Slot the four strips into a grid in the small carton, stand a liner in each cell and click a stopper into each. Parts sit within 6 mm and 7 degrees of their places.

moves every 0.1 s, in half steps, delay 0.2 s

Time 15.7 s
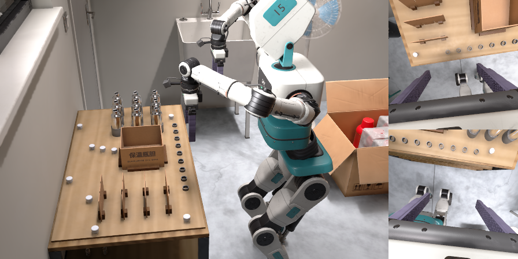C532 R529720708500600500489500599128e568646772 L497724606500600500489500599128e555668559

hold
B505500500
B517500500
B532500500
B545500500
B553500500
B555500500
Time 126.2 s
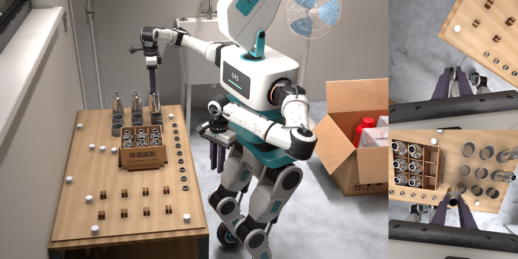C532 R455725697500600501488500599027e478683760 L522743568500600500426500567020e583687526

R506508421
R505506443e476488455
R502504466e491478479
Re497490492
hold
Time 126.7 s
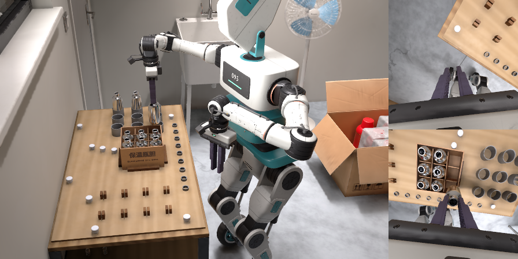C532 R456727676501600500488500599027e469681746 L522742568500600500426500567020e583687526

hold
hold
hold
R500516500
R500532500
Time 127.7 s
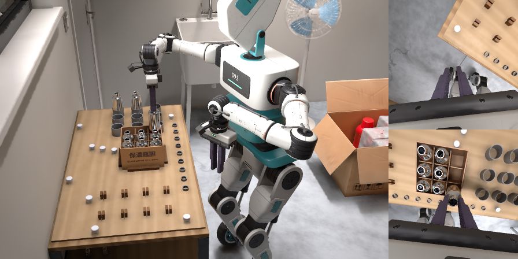C532 R456739675500600500488500599027e469686747 L522742568500600500426500567020e583686526

R500560500e503514506
R500554500
R500542500
R500530500
R500522500
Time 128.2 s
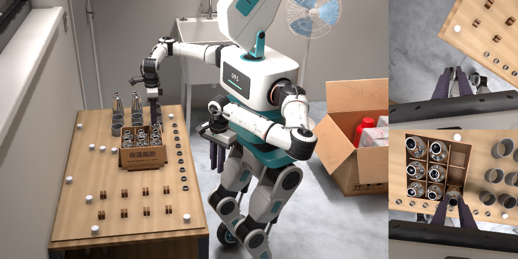C532 R456754675500600500488500599027e470690748 L522742568500600500426500567020e583687526

R500512500
hold
hold
R500500500500500500519
hold
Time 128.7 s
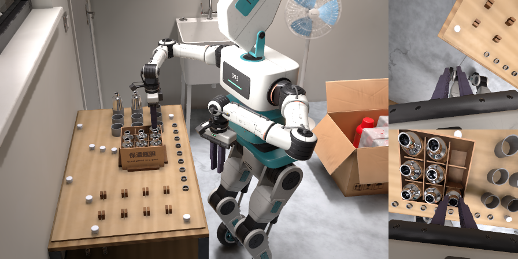C532 R456757675500600500488500599027e470691749 L522742568500600500426500567020e583687526

hold
hold
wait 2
R500496500
R500480500
R500460502
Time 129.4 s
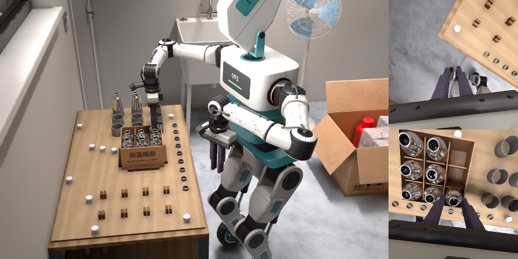C532 R456756675500600500488500599046e470691749 L522742568500600500426500567020e583687526

R494448515
R488448532
R478468561
R468490585
R464500597
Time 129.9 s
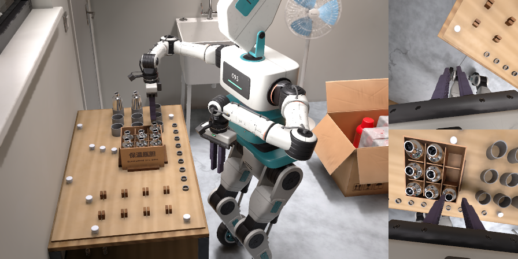C532 R452745685500600500488500599046e473688754 L522742568500600500426500567020e583687526

R462502600
R462502600
R462502600
R463502602
R463504602
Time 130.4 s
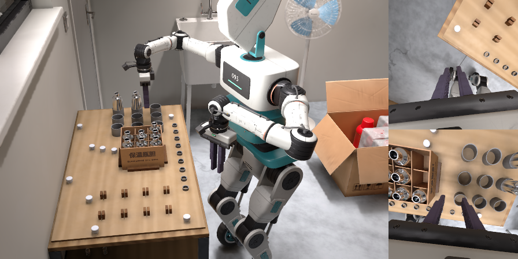C532 R442745712501600499488501599046e487688770 L522742568500600500426500567020e583687526

R462504600
R464502599
R464502599
R462502600
R462506598
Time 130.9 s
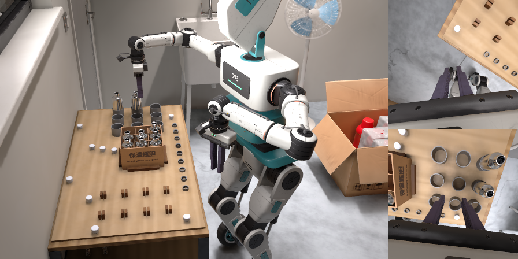C532 R433746737501600499488501599046e496687777 L522742568500600500426500567020e583687526

R466512593
R475530570
R483546544
R493548521
R497540506
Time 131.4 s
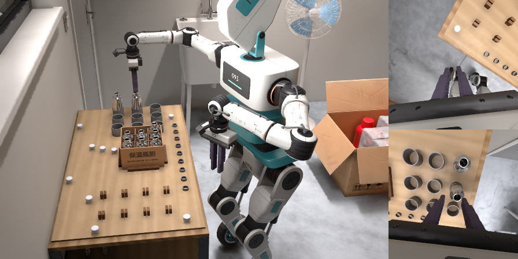C532 R425754759501600499488501599046e498688777 L522742568500600500426500567020e583687526

R500522500
hold
hold
R500500500
R500500500500500500478
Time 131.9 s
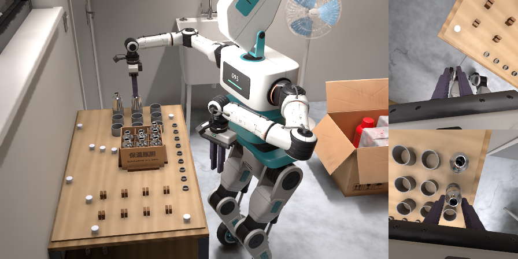C532 R425758759500600500488500599046e498688777 L522742568500600500426500567020e583687526

hold
hold
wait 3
R500496500
R500480500500500500496
R498460500
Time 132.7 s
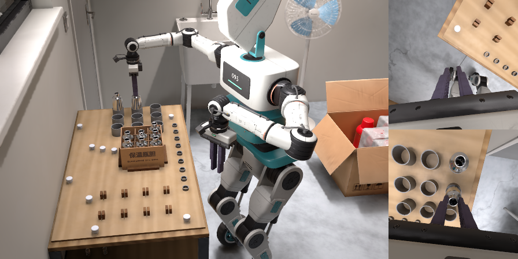C532 R425758759501600500488500599027e498688777 L522742568500600500426500567020e583687526

R500440500
R501428496
R503428479
R507438457
R513454430
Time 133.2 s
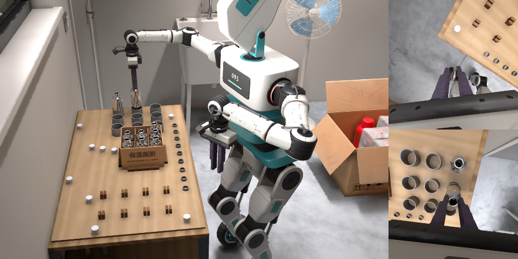C532 R425744758500600500488500599027e497687777 L522742568500600500426500567020e583687526

R519466409500500500500
R520470401
R518472401
R518472401
R520472401
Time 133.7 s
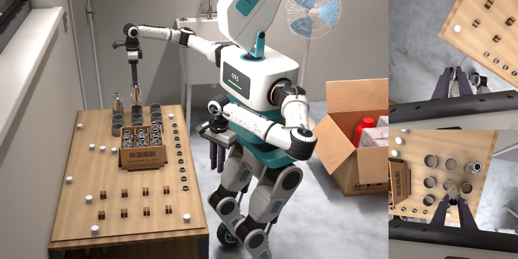C532 R429732736500600500488499599027e490687772 L522742568500600500426500567020e583687526

R519472399
R519476399e458490453
R519484399e457490451
R519492399e457490445
R519500397e461486445
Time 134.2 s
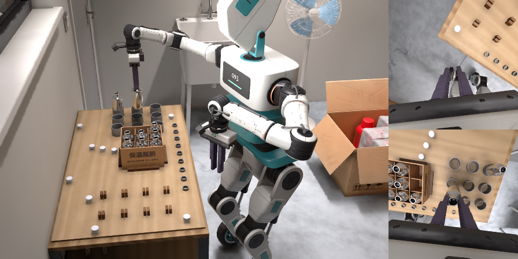C532 R435725706500600500488500599027e478686760 L522742568500600500426500567020e583687526

R519504397e465484446
R518508403e469480446
R517508411e473482447
R511506432e478492452
R508504455e486494466
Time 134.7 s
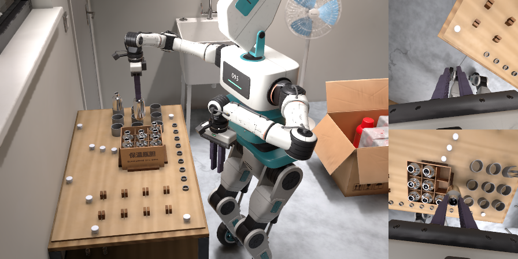C532 R439726681500600501488500599027e468681745 L522742568500600500426500567020e583687526

R503502479
hold
R500498500
hold
R500502500
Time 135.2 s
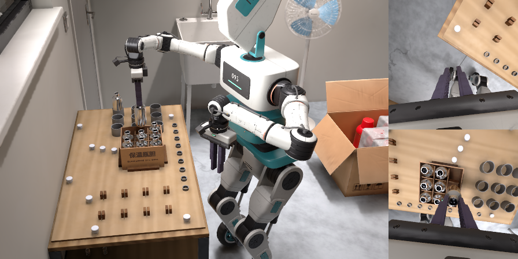C532 R441727673500600500488500599027e466681740 L522742569500600500426500567020e583687526

R500516500
R500532500
R500542502
R500546500
R500542500
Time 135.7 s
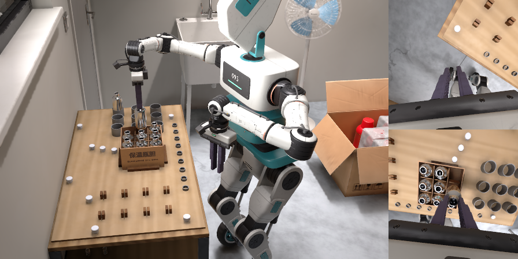C532 R441734673500600500488500599027e466683741 L522742568500600500426500567020e583687526

R500534500
R500518500
hold
hold
R500514500
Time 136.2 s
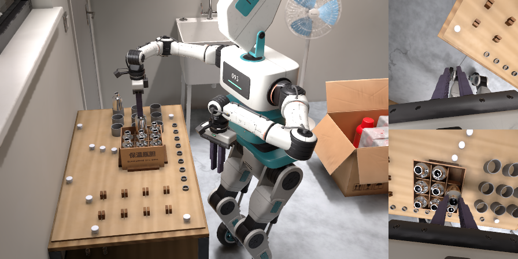C532 R441740673500600500488500599027e467686742 L522742568500600500426500567020e583687526

R500532500
R502548500
R502554500
R500548500
R500536500
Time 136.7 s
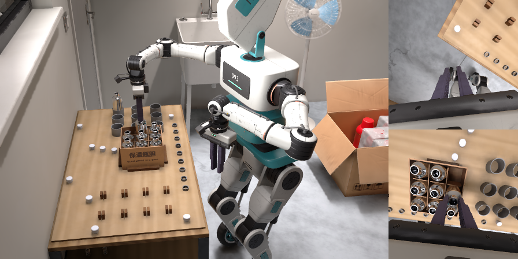C532 R441750673500600500488500599027e467690743 L522742568500600500426500567020e583687526

R500526500
R500520500
R500510500
hold
R500500500
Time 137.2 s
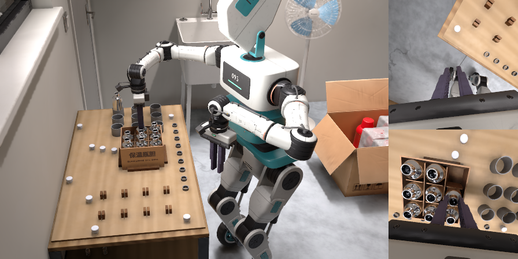C532 R441757673500600500488500599027e467693743 L522742568500600500426500567020e583687526

hold
R500500500500500500519
hold
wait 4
R500496500
R500482502
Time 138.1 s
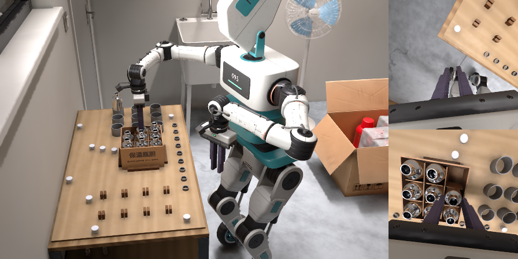C532 R441757673500600500488500599046e467693743 L522742568500600500426500567020e583687526

R498464502
R493450511e501474504
R487448526
R476466549
R466486569
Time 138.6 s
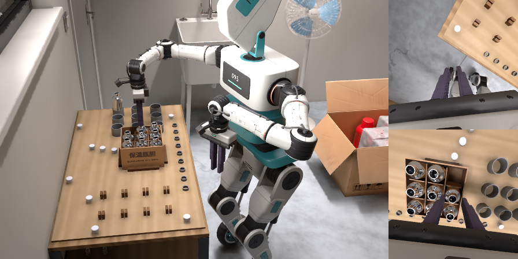C532 R440748675500600500488500599046e468688745 L522742568500600500426500567020e583687526

R458498584
R457502588
R455504590
R455502590
R455502590
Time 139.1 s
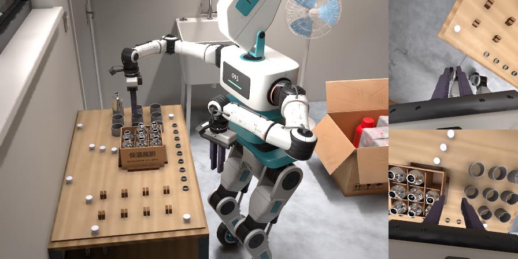C532 R430745695500600499488501599046e475688756 L522742568500600500426500567020e583687526

R455502590
R455502590
R457502588e510494515
R457504588e505494509
R455502588e502498502
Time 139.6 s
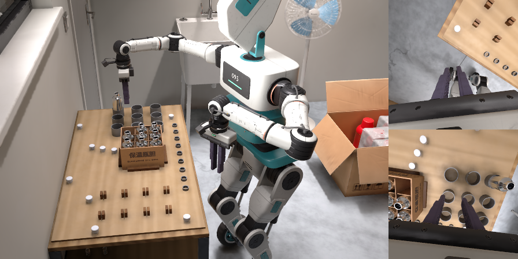C532 R417746723501600499488501599046e480688762 L522742568500600500426500567020e583687526

R455502590e496500497
R455502588e491498491
R456506584e486498484
R460514578e479500478
R471532556e484504482
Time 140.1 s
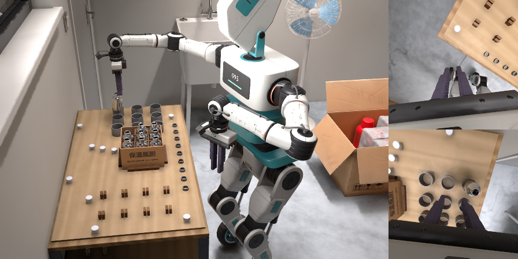C532 R406747745501600499488501599046e478688760 L522742568500600500426500567020e583687526

R482548535
R490548515
R495536505
R498520498
hold
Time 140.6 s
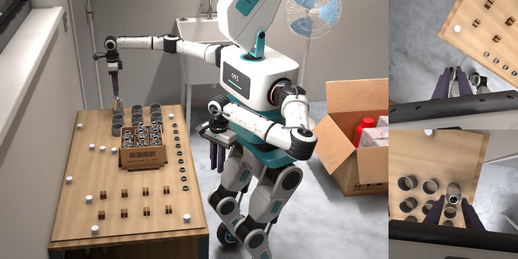C532 R400756756501600500488500599046e475690757 L522742568500600500426500567020e583687526

R500500500
hold
R500500500500500500478
hold
hold
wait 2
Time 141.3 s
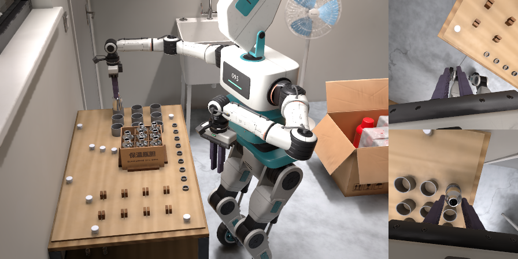C532 R400758756500600500488500599043e475690757 L522742568500600500426500567020e583687526

hold
R500496500
R500478500
R500458500500500500496
R500438500
